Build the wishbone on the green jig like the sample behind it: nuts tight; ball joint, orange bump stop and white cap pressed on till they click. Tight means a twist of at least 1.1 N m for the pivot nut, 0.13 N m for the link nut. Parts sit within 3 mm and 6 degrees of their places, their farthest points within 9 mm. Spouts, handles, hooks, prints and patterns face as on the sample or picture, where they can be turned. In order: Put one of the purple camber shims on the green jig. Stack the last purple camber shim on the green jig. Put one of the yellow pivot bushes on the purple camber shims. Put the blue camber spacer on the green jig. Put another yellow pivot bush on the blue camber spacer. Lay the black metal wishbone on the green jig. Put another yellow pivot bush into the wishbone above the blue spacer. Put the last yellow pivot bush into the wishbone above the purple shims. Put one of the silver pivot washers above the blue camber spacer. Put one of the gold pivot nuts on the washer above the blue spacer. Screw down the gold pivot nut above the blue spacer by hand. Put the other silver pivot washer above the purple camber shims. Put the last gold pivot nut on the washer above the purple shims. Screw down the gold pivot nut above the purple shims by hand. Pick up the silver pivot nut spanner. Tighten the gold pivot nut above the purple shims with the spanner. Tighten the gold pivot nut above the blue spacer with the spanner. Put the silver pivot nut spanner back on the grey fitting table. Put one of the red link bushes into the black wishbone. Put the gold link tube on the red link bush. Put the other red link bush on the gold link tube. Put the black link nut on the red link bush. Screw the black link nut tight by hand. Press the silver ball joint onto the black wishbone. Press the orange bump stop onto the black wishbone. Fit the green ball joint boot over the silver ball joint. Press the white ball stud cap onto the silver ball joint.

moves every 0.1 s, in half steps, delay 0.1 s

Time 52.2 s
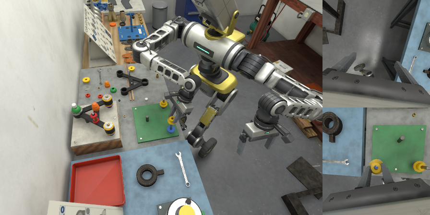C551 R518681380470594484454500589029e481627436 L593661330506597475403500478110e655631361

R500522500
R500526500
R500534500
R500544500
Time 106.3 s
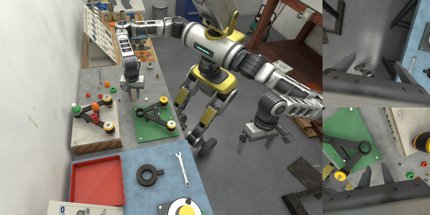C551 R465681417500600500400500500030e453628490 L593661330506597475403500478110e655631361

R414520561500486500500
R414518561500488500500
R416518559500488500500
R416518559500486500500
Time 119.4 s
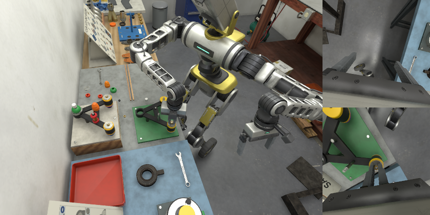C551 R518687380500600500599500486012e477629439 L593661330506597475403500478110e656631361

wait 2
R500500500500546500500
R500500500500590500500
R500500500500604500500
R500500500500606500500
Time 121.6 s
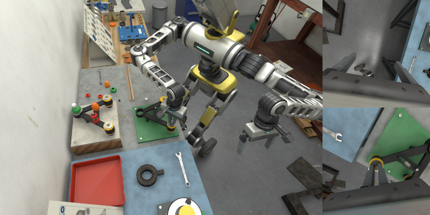C551 R518687379500600500427500568012e478634439 L593661330506597475403500478110e656631361

R500500500500608500500
R500500500500606500500
R500500500500606500500
R500500500500606500500
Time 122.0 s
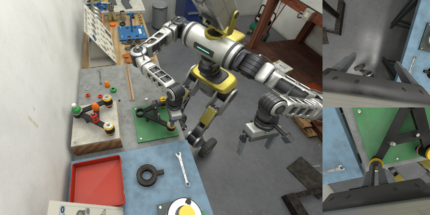C551 R518687380500600500499500600012e478636439 L592661330506597475403500478110e656631361

R500500500500606500500
R500500500500600502510
R500500498500562500508
R500500498500522500500
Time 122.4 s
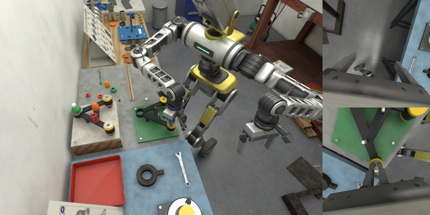C551 R518687379500600500561500579020e478637439 L593661330506597475403500478110e656631361

hold
R500500502500492500500
R500500500500454500500
R500500500500414500500
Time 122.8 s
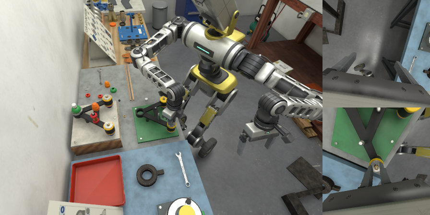C551 R518687379500600500550500586020e478637439 L592661330506597475403500478110e656631361

R500500500500396500500
R500500500500394500500
R500500500500394500500
R500500500500394500500
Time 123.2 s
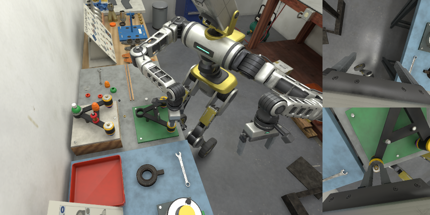C551 R518688379500600500474500597020e478635439 L592661330506597475403500478110e656631361

R500500500500394500500
R500500500500394500500
R502500500500394500500
R502500500500392500500
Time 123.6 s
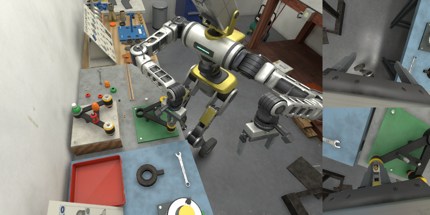C551 R518688379500600500413500549020e478633439 L592661330506597475403500478110e656631361

R500500500500392498500
R500500500500394498500
R500500500500394500500
R500500500500394500500
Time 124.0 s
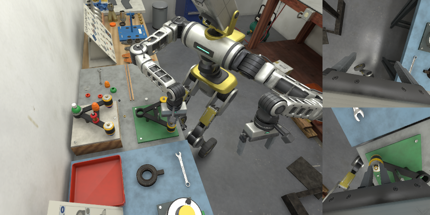C551 R518688379500600500405500470020e478632439 L592661330506597475403500478110e656631361

R500500500500394500500
R500500500500394500500
R500500500500394500500
R500500500500394500500
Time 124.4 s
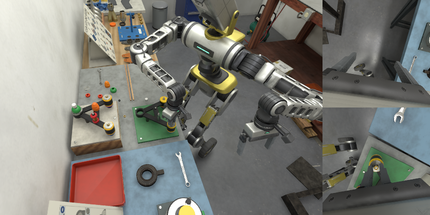C551 R518688379500600500455500411020e478631439 L593661330506597475403500478110e656631361

R500500500500392500500
R500500500500392498500
R500500500500394498500
R500500502500394500500
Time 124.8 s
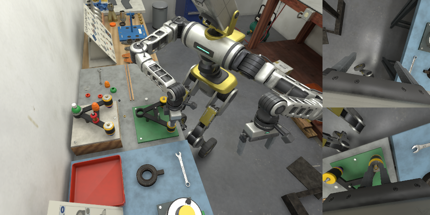C551 R518688379500600500534500406020e477630439 L592661330506597475403500478110e656631361

R500500502500394500500
R498500500500394500500
R498500498500394500500
R500500500500400500500
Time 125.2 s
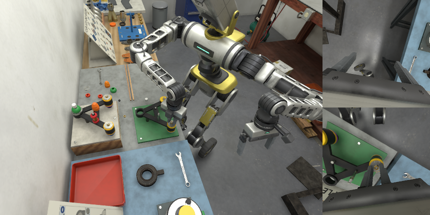C551 R518688380500600500591500459020e477629439 L592661330506597475403500478110e656631361

R500500500500438500500
R500500500500478500500
hold
R500500500500500500481
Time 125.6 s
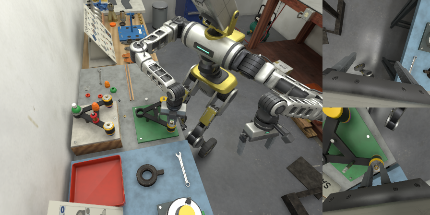C551 R518688380500600500599500486020e477629439 L592661330506597475403500478110e656631361

hold
hold
hold
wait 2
R500500500500546500500
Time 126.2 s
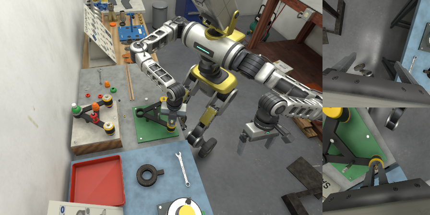C551 R518688380500600500599500486012e477629439 L593661330506597475403500478110e656631361

R500500500500590500500
R500500500500604500500
R500500500500606502500
R500500500500608502500
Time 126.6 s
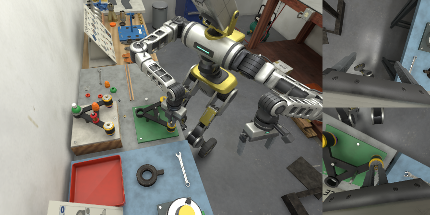C551 R518688380500600500564500423012e477629439 L592661330506597475403500478110e656631361

R500500500500606500500e500508500
R500500500500606500500
R500500500500606500500
R500500498500606500500
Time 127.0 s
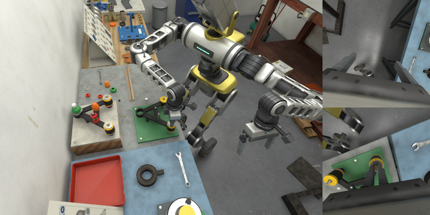C551 R518688380500600500489500401012e477630439 L593661330506597475403500478110e655632361

R500500498500608500500
R500500498500608500500
R500500498498606500500
R500500498498606500500
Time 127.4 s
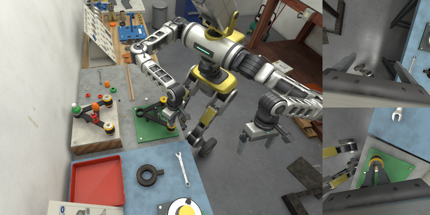C551 R518688380500600500421500439012e477631439 L592661330506597475403500478110e655632361

R500500498500606500500e500510502
R500500498500606500500
R500500498500606500500
R500500498500608500500
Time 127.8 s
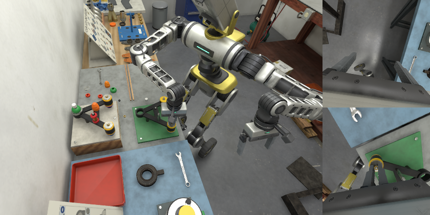C551 R518688380500600500401500515012e478633439 L592661331506597475402500478110e656631361

R500500498500608502500
R498500498500606502500
R498500498500606500500
R498500498500606500500
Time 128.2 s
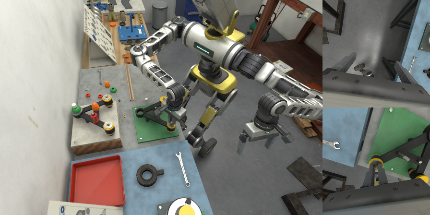C551 R518688380501600500442500582012e478634439 L593661330506597475403500478110e656631361

R498500498500606502500
R498500498500608502500
R498500498500608502500
R498500500500606500500
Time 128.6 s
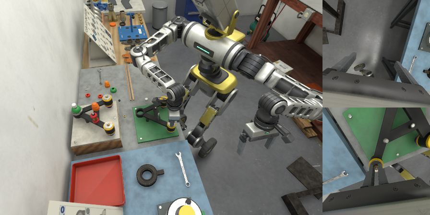C551 R518688380500600500519500598012e478635439 L593661330506597475403500478110e656631361

R498500500500598500510e502512500
R498500500500562502508
R500500500500516500500
R502500500500458500500
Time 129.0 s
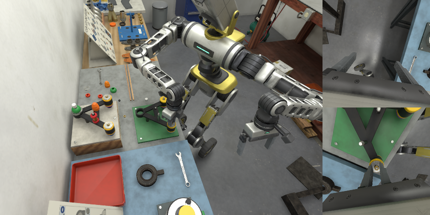C551 R518688379500600500561500579020e478637440 L592661330506597475403500478110e656631361

R500500500500414500500
R500500500500396500500
R500500500500394500500
R500500500500394500500
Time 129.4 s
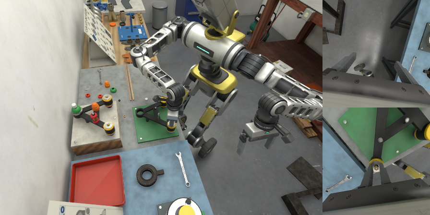C551 R518688380500600500494500600020e478635439 L592661330506597475403500478110e656631361

R500500498500394500500
R500500498500394500500
R502500500500394500500
R502500502500392500500
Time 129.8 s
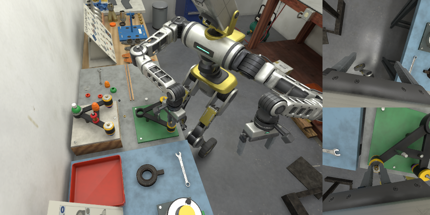C551 R518688379500600500424500565020e478633439 L592661330506597475403500478110e656631361

R500500500500392500500
R500498500500394500500
R500498500500394498500
R500500500500394498500
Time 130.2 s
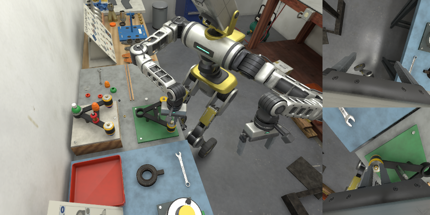C551 R518688379500600500401500490020e478632439 L593661330506597475403500478110e656631361

R500502500500394500500
R500500500500394500500
R500500500500394500500
R500500500500394500500
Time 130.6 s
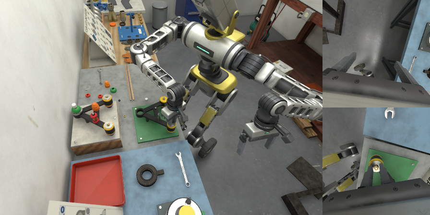C551 R518688379500600500438500422020e478631439 L593661330506597475403500478110e656631361

R500500500500392500500
R500500500500392500500
R500500502500394500500
R500500502500394500500
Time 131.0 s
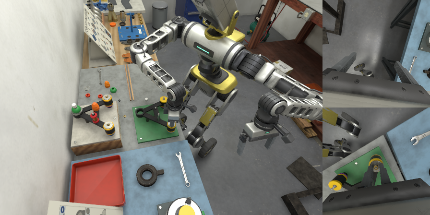C551 R518688379500600500514500401020e477630439 L592661330506597475403500478110e656631361

R500500500500394500500
R500500500500394500500
R500500500500394500500
R498500500500394500500
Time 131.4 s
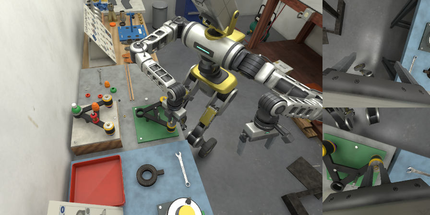C551 R518688380500600500581500441020e477629439 L593661330506597475403500478110e656631361

R498500500500400500500
R500500500500438500500
R500500500500478500500
hold
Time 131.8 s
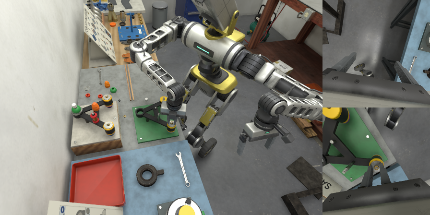C551 R518688380500600500599500486020e477629439 L593661330506597475403500478110e656631361

R500500500500500500481
hold
hold
hold
